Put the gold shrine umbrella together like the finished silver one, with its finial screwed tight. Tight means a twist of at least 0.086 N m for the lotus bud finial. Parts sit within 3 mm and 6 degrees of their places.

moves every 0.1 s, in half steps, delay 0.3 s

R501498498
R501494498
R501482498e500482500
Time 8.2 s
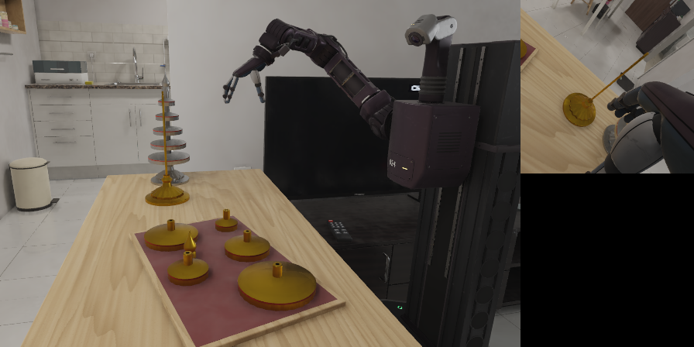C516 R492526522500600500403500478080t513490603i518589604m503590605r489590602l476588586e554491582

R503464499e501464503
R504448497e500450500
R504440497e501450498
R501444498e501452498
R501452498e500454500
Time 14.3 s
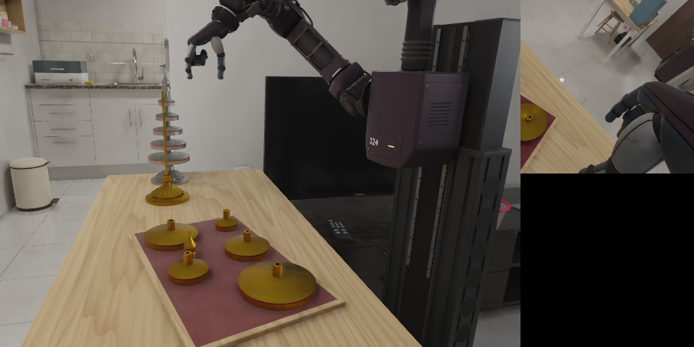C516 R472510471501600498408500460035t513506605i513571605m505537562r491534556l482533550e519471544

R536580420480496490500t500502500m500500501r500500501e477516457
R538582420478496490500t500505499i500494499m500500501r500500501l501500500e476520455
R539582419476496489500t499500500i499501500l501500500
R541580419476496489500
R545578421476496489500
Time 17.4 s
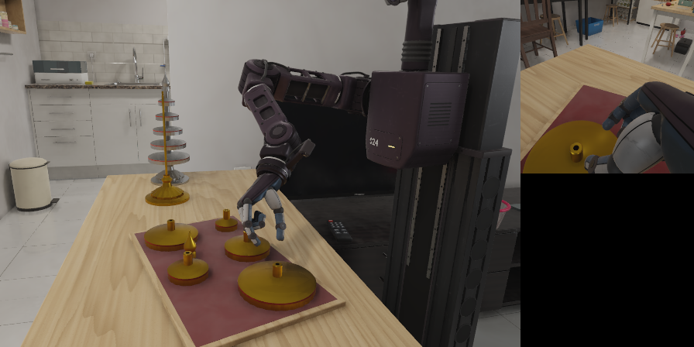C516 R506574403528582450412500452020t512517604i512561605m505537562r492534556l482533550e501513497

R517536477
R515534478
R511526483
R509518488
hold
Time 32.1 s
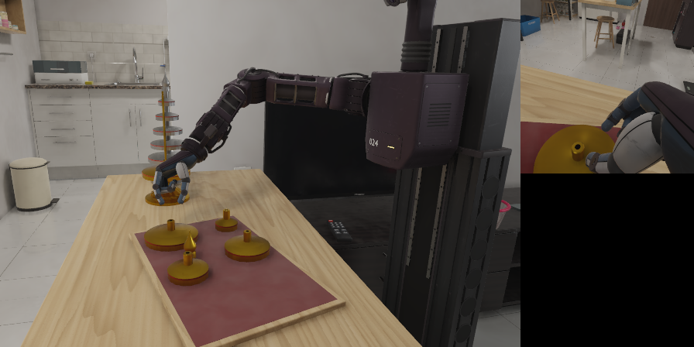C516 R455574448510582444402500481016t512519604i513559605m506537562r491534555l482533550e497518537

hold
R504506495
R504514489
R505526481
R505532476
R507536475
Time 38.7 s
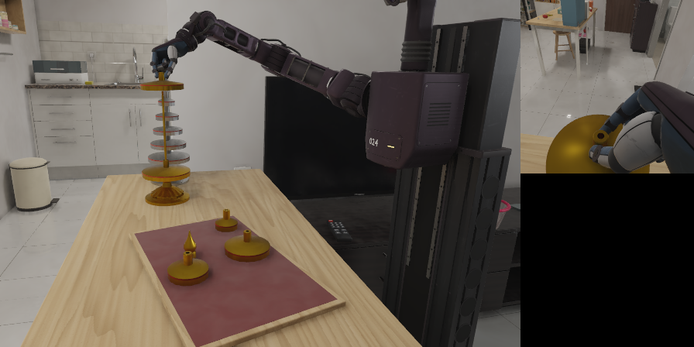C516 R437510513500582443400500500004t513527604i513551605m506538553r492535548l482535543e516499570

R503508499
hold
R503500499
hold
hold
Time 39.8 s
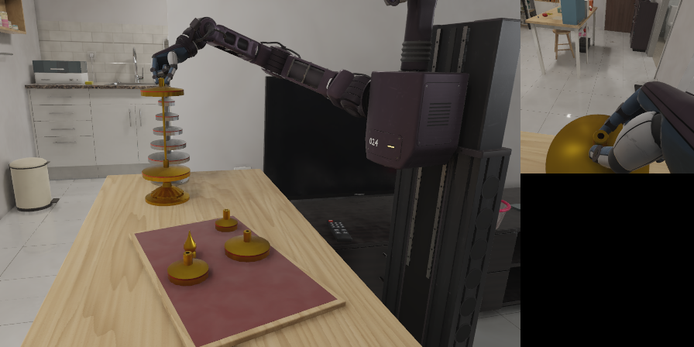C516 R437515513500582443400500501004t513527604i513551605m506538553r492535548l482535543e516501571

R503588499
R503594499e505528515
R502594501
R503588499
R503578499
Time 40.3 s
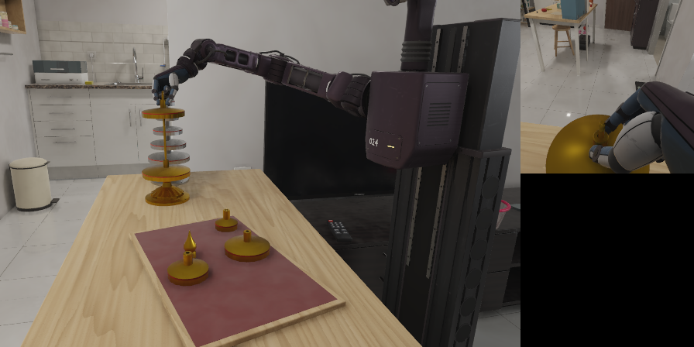C516 R437530513500582443400500500004t513527604i513551605m506538553r492535548l482535543e516507575

R503566499
R503554499
R503542499
R503530499
R503518499
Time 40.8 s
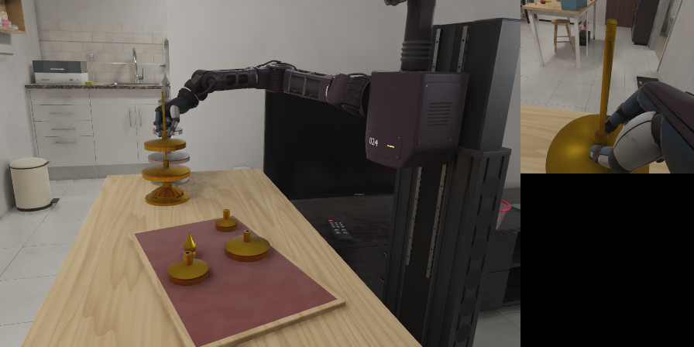C516 R437551513500582443400500500004t512527604i513551605m506538553r492535548l482535543e517513576

R503510499
R503502499t502509498r500501499l500500499
hold
hold
Rt501504499i501496499
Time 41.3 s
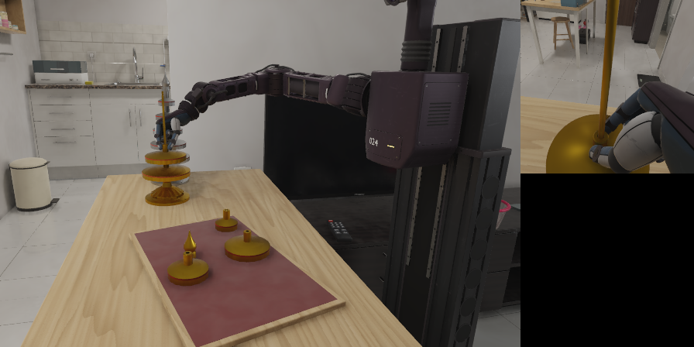C516 R437558513500582443400500500004t513527604i513551605m506538553r492535548l482535543e516516576

Rt499500500i500499500r500499501l500500501
Rt500498500i500502500
Rt499496500i499504500
Rt500495500i500507500m500500502r500500502l500500501
Rm500500503r500500503
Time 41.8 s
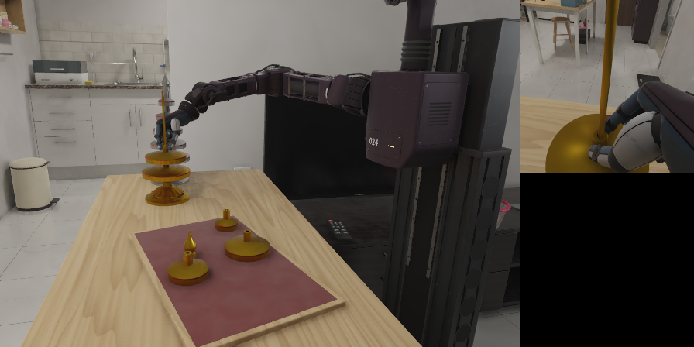C516 R437558513500582443400500500005t513526605i513551606m506538553r492535547l481535543e516516576

Rt500498500i500503500m500499503l501498503
Rm499499506r500499505l501499503
Rm499499506l501499505
Rr500499504
Rm500500502l500499502
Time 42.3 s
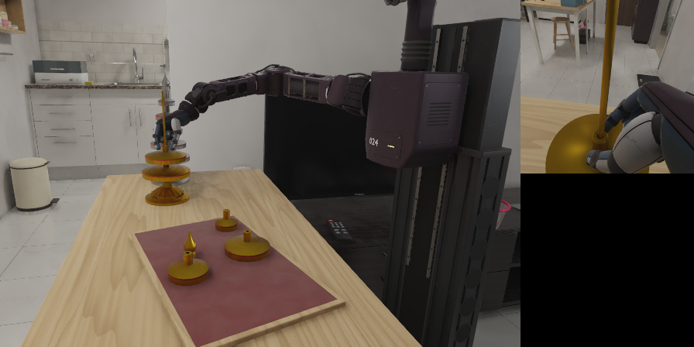C516 R437558513500582443400500500014t513521605i513558606m506537555r492535550l481534545e516516576

Rm500500502l500500501
Rl500500501
R502498501t500498500i500501500
R504494508
R506488517
R519482529
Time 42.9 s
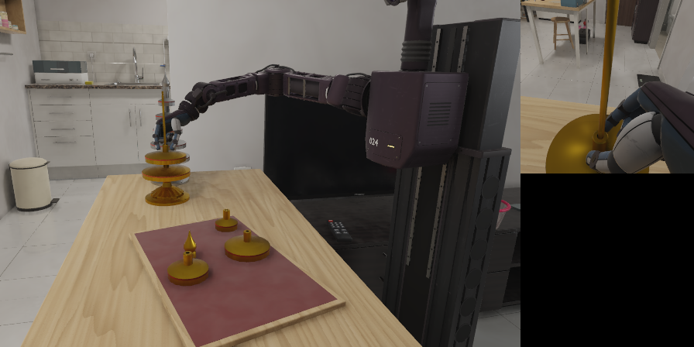C516 R437558513500582443400500500013t513521605i513558606m505536562r492533555l482533550e516516576

R534478534
R552480526
R563482509
R569490481500498500500
R572496456
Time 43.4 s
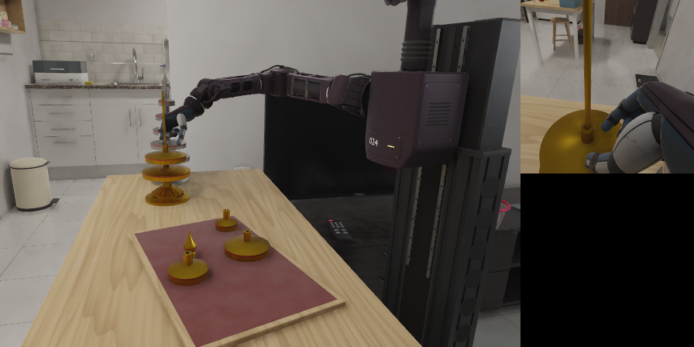C516 R441555519499582443400500501016t512519605i513559606m505536562r492533555l482533550e520516580

R572506427500492500500
R567512406500488500500e484486485
R560518390501484498500
R554518385501482498500
R552522383499478497500
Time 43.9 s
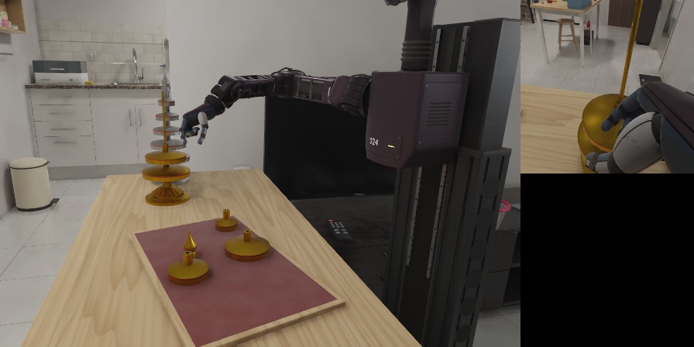C516 R458554510500582443400499498016t512519605i513559606m505536562r492533555l482533550e527518586

R550524384498476499500
R547526385500476500500
R548526383500476500500e443492423
R548528383500476500500e445496413
R549528386500478500500e450504411
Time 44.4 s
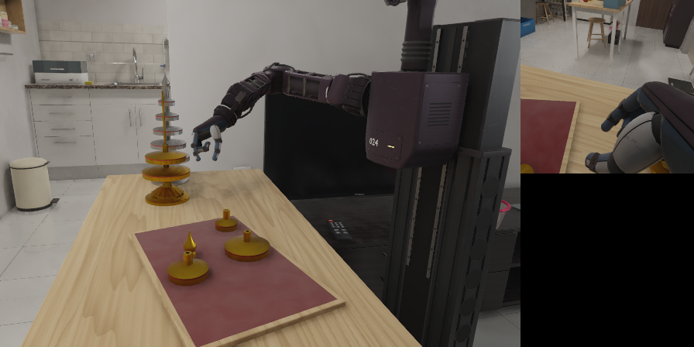C516 R470559483511582444402500481016t512519605i513559606m505536562r492533555l482533550e516514575

R552530389500480500500e455512409
R553528394498482499500e462520413
R551528404498484499500e469520416
R548526418499486502500
R542524434499490502500
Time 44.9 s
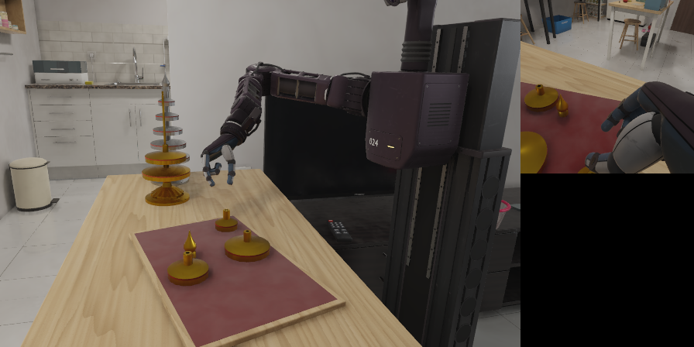C516 R482567455521582447407500463016t512519605i513559606m505536562r492533555l482533550e502514555

R536518449
R528518466
R519514477
R509508488
hold
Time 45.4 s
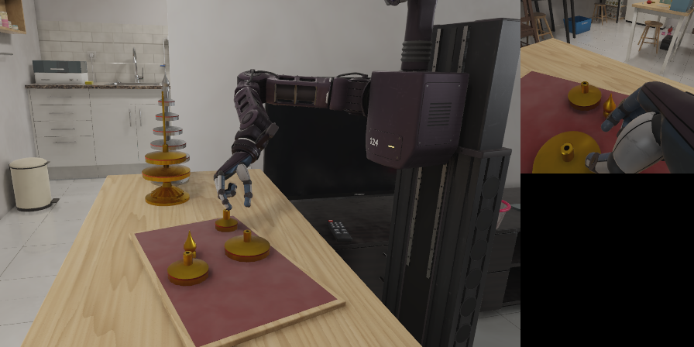C516 R492573438526582449411500455016t512519605i513559606m505536562r492533555l482533550e497519537

hold
hold
R504506495
R508514490
R511526483
R513534477
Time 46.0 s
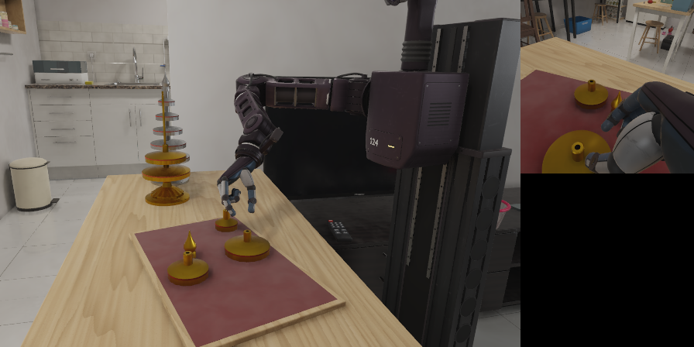C516 R493574436526582448410500455016t512519605i513559606m505536562r492533555l482533550e496522534

R514536475500498500500
R515534478
R511524483
R509516488
R504508495
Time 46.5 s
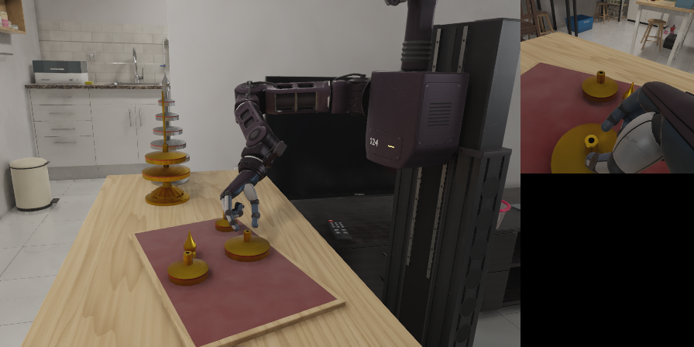C516 R496581431526582449411500455016t512519605i513559606m505536562r492533555l482533550e496527530

hold
hold
R503500499
hold
hold
Rt500506500i500494500
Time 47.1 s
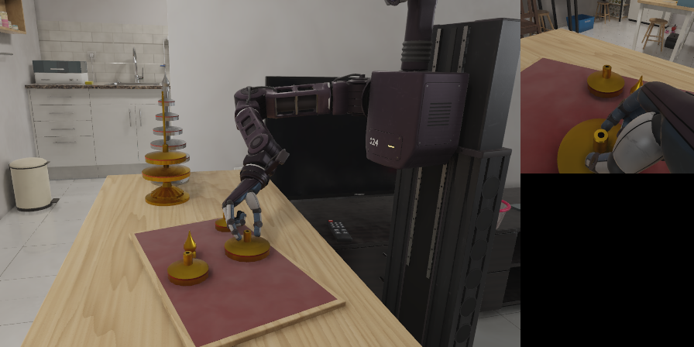C516 R497585429526582449411500455016t512519605i513559606m505536562r492533555l482533550e496531527

hold
Rt500506500i500493500
Rt500505500i500493500
Rt500505500i501493500
Rt500503500i500497499
Rt500505498i501493497m500500499l500500499
Rt501509497i502489496m500500497r500500498l500500498
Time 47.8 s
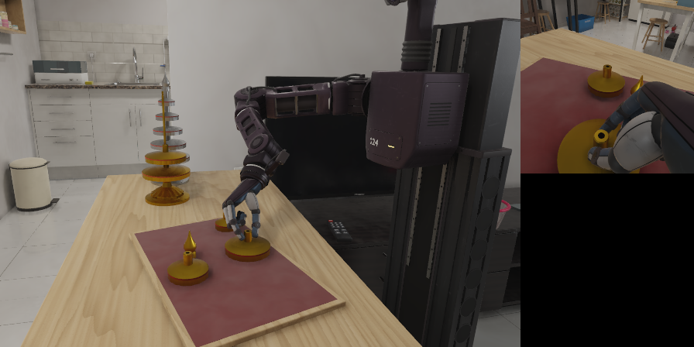C516 R497585429526582449411500455006t513525605i513552606m505536562r492533555l482533550e496531527

Rt501510497l501500498
Rt501510497m500500497r500500497l501500498
Rm500500497l501500498
Ri501491497r500500498
Rm500500497r500500498l500500498
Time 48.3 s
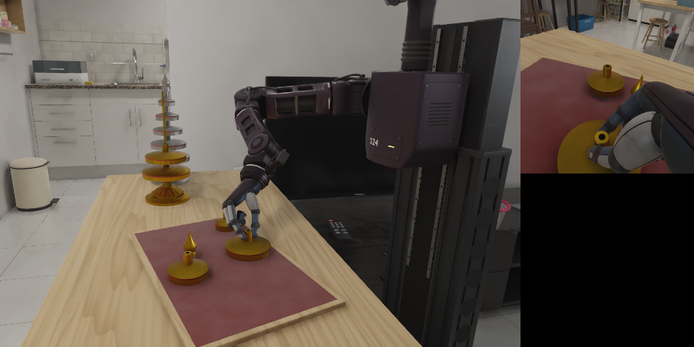C516 R497585429526582449411500455004t513526605i514550606m505536560r492533554l482533549e496531527

hold
R503494499m500500497r500500498l500500498
R502484501
R499470504m500500498r500501498l500500498
R494454511e498456510
R487438519
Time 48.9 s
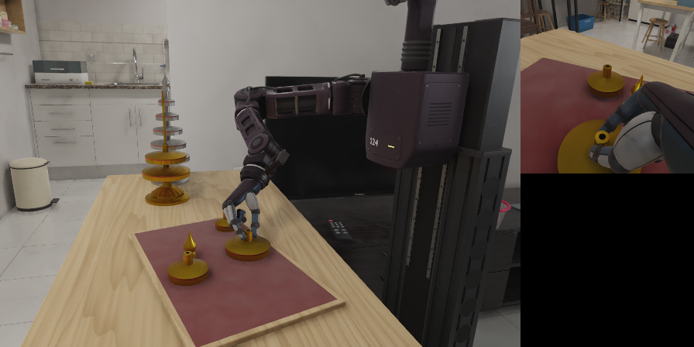C516 R497584429526582449411500455004t513527604i514550606m505537556r492533550l482533545e496531527

R476424530t502509497m500501499r499501499l500501499
R468414539502504501500
R461406547502508501500
R457402552500510500500
R454404555500512500500r500501499l500501500
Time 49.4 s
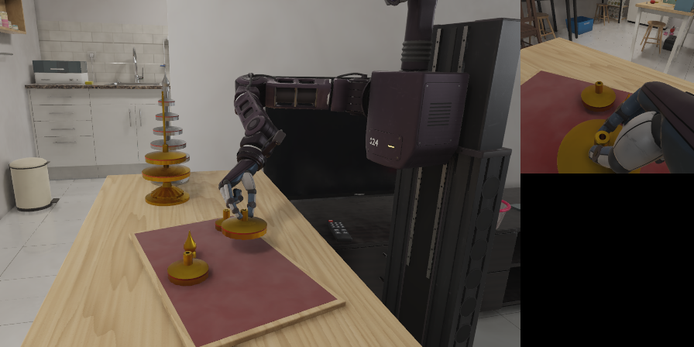C516 R494573433526582449411500455004t513527604i514550606m505537554r492534548l482533543e496520531

R452406559500514500500
R450408560500516500500e529448554
R449412562500516500500
R448414566502518501500
R446420570502518501500
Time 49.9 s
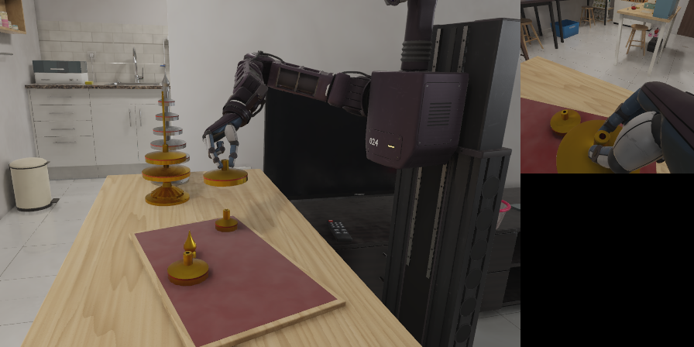C516 R483550446521582447407500463004t513527604i514550606m505538553r491535547l482535543e501505545

R445420573502520501500
R443424577500520500500
R443428579500520500500
R439434582500518500500
R441440583502516501500e521492529
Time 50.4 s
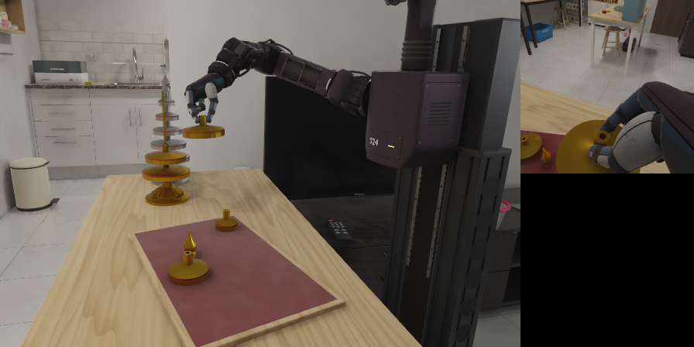C516 R469530463513582444403500477004t513527604i514550606m505538553r491536547l482535543e508498557

R442446587502516501500e520494527
R442450592501516503500e517498523
R442460592499514502500e512504519
R445466590500512500500
R450478584500508500500
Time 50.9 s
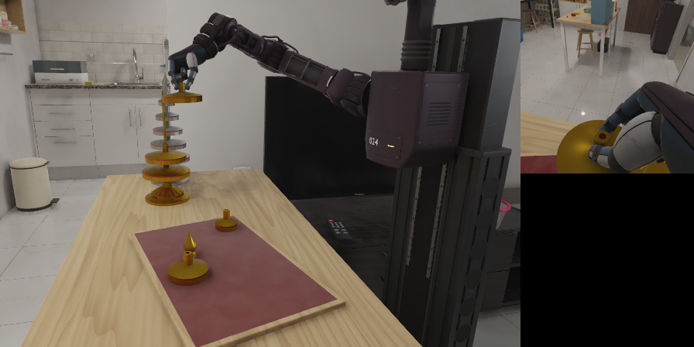C516 R455514483505582443400500492004t513527604i514550606m505538553r491536547l482535543e513496565

R458486572
R464496561
R473504550
R483512534
R493516519
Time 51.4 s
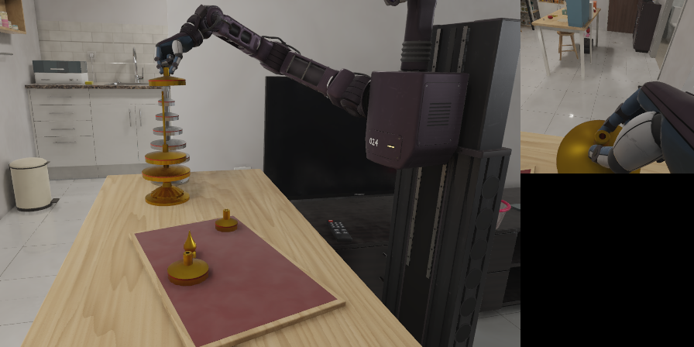C516 R442507505500582442400500500004t513527604i514550606m505538553r491536547l482535543e515498568

R497512507
hold
hold
hold
hold
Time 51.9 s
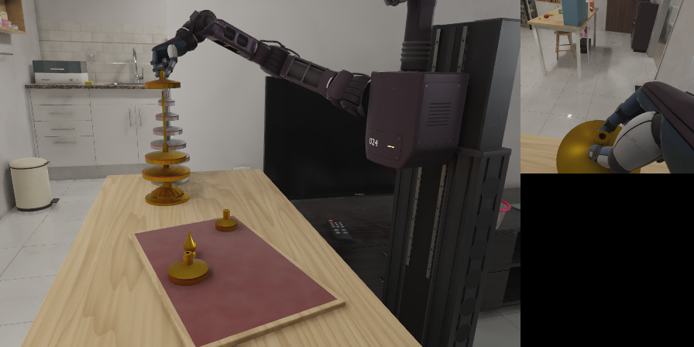C516 R437510513500582443400500500004t513527604i514550606m505538553r491536547l482535543e515500570

hold
R501500498
R501504498
R501510498
R503512499
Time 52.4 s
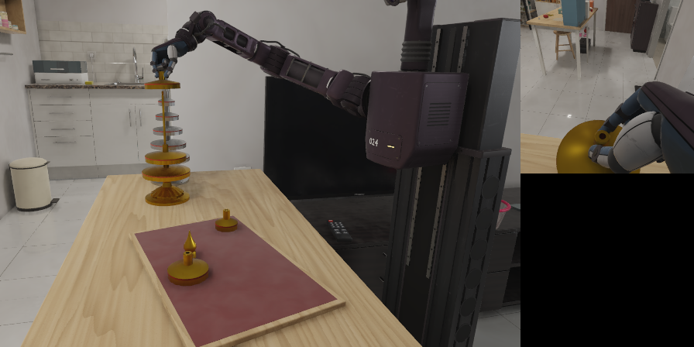C516 R437510513500582443400500500004t513527604i514550606m505538553r491536547l482535543e515500570

R503512499
R503510499
hold
hold
hold
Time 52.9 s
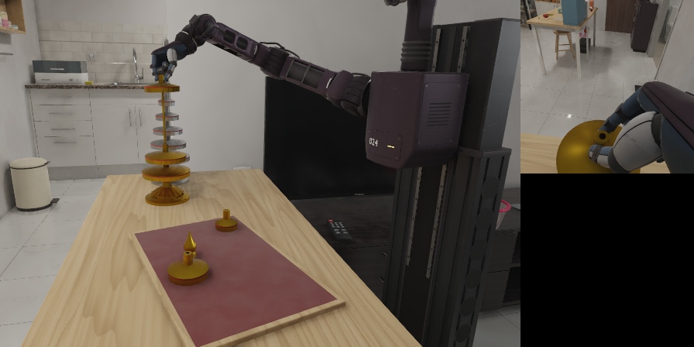C516 R437513513500582443400500500004t513527604i514550606m505538553r491536547l482535543e515501570

R503504497
R505514498
R505530498
R504544500
R503560499
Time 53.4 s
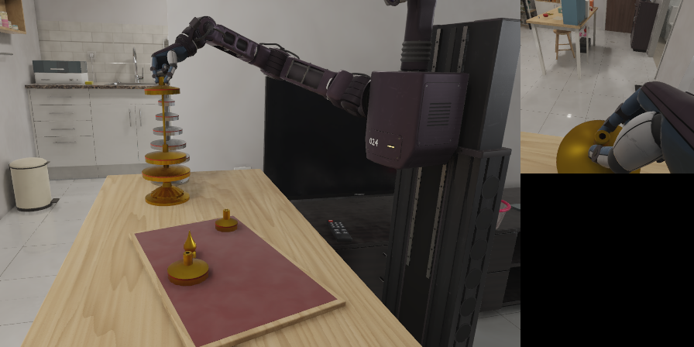C516 R437514513500582443400500500004t513527604i514550606m505538553r491536547l482535543e515502571

R503572499e505520515
R503580499
R503578499
R503574499
R503566499
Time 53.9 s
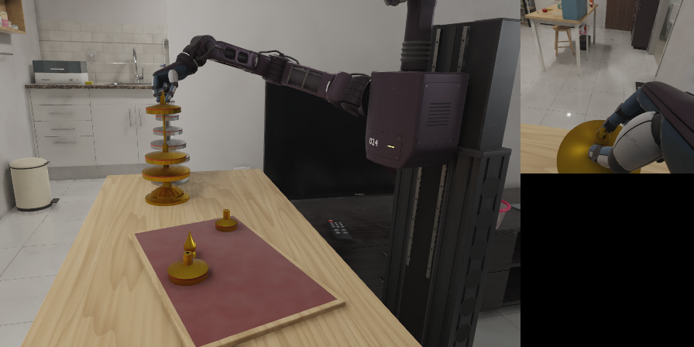C516 R437528513500582443400500500004t513527604i514550606m505538553r491536547l482535543e516507574

R503552499
R504542500
R504528500
R503518499
R503508499
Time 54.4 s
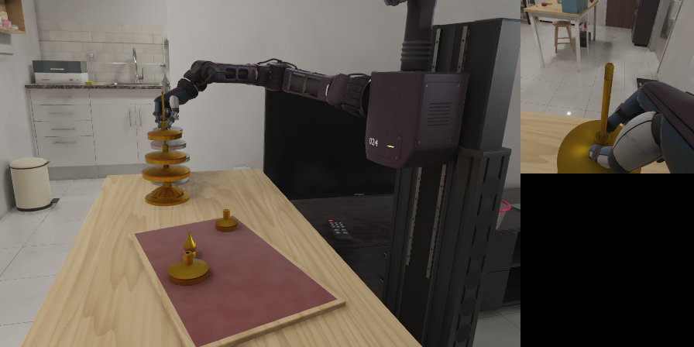C516 R437544513500582443400500500004t513527604i514550606m505538553r491536547l482535543e516512576

hold
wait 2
Rt500505499i500495499
Rt500499500i500499500
Rt500498500i500502500
Rt500496500i500504500
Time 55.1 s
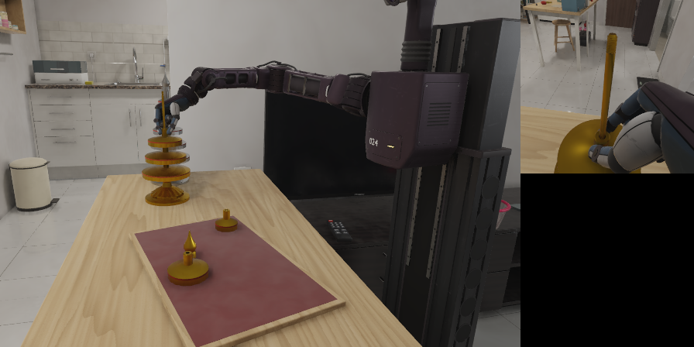C516 R437548513500582443400500500004t513527604i514550606m505538553r491536547l482535543e516514576

Rt500494500i500507499m500500502r500500501l500500501
Rt500495500m500499504r500498503l500500503
Rt500499500m500499503r500499505l500499503
Ri499501500m500499506r500499503l501498505
Rt500501500m500500505r500500502l501498503
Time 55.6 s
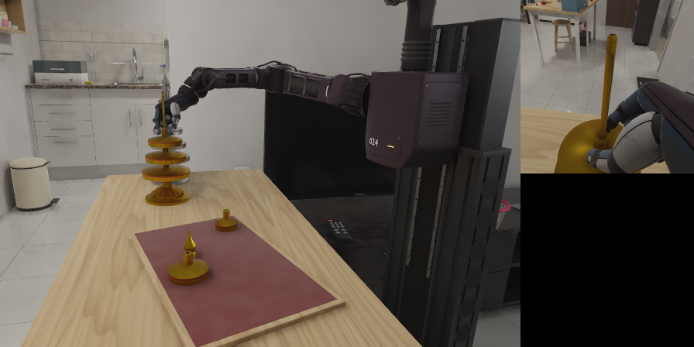C516 R437548513500582443400500500012t513521604i513555606m505538554r491535548l481535543e516514576

Rm500500502r500500502
Rm500500502l500500501
Rm500500502r500500502l500500502
Rr500500502
Rt500498500i500502500
R502494507r500500501
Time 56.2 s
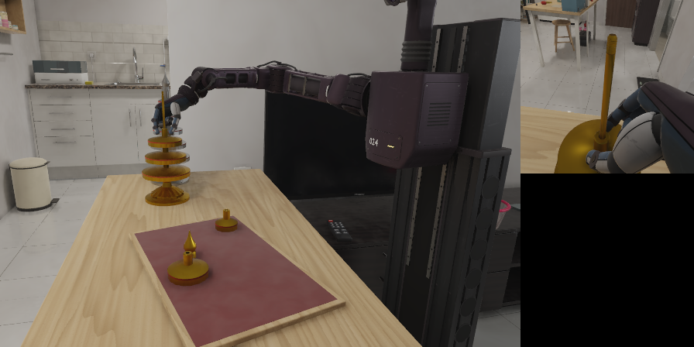C516 R437548513500582443400500500013t513521604i512558605m505536561r492534553l482533549e516514576

R504490517i500501500r500500501
R517482530
R532480535
R549478529
R563482515
R568488489
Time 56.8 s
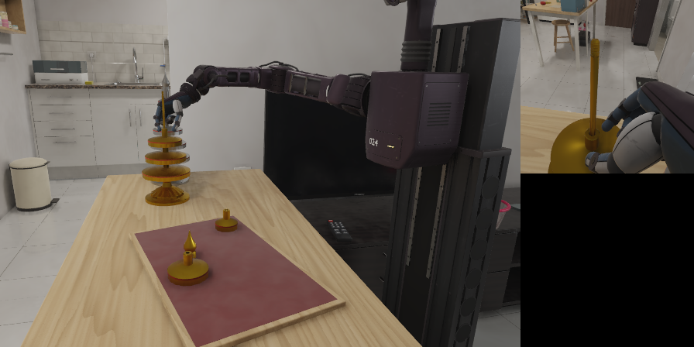C516 R439546517500582443400500500016t513519604i513560605m505536562r492534555l482533550e518514578

R566496465
R562506436501496498500
R556512412501492498500
R544518395500486500500e465480468
R533524384500482500500e452472452
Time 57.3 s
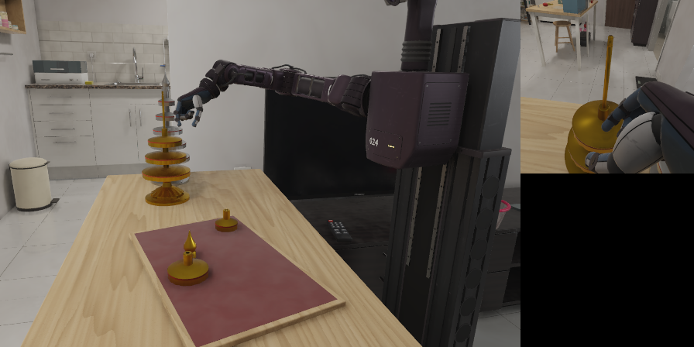C516 R453543516499582443400500500016t513519604i513559605m505536562r492534555l482533550e526517586

R524526379500478500500
R518528378500476500500
R511530380500474500500
R507530379500472500500
R505532378500472500500e445494407
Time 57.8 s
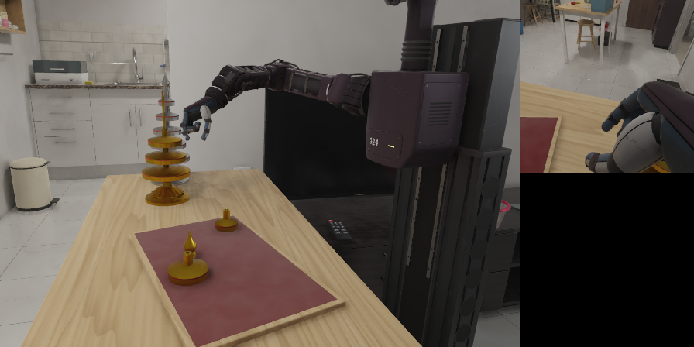C516 R462548489507582444401500487016t513519604i513559605m505536562r492534555l482533550e518512577

R503532377497472501500e451498403
R502532379497472501500
R501534379499470502500
R500534380500472500500
R502536381500474500500
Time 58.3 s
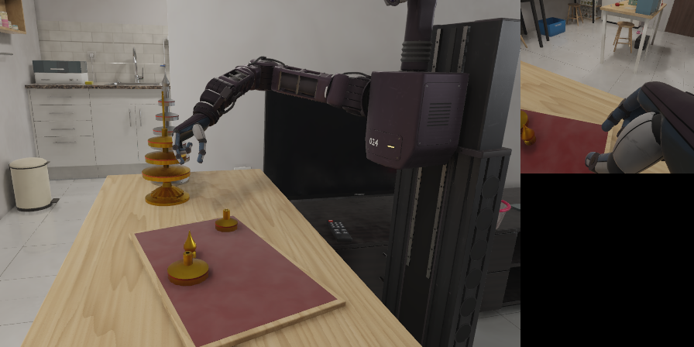C516 R464556460521582447407500464016t513519604i513559605m505536562r492534555l482533550e504510556

R503536384499476502500
R503536388499478502500
R506536398497482501500
R508534411497488501500
R510528429499492502500
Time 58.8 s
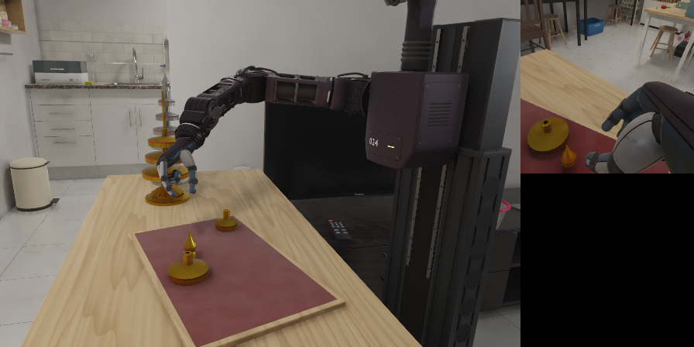C516 R464565432532582453417501444016t513519604i513559605m505536562r492534555l482533550e496517529

R510526444
R508522460499498502500
R507516475
hold
R504502495
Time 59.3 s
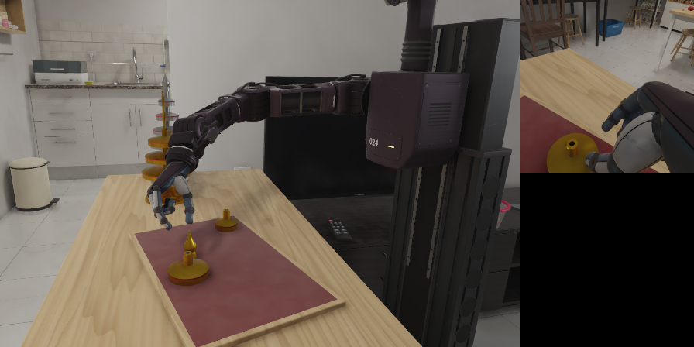C516 R466573413537582456423501436016t513519604i513559605m505536562r492534555l482533550e498527508

hold
hold
R505506498
R509514493
R514526486
R518532481
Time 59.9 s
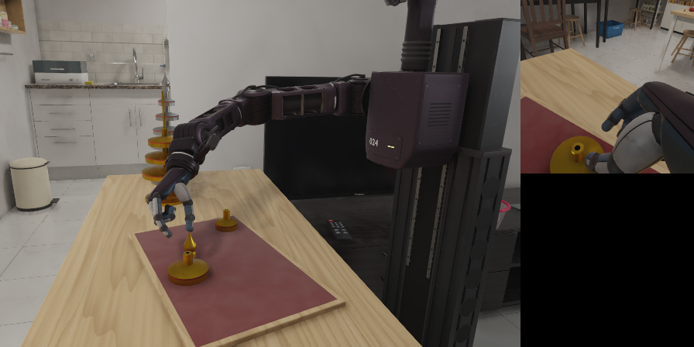C516 R467574411536582456423500436016t513519604i513559605m505536562r492534555l482533550e498529505

R518536479
R520534482500498500500
R514526486
R511518489
hold
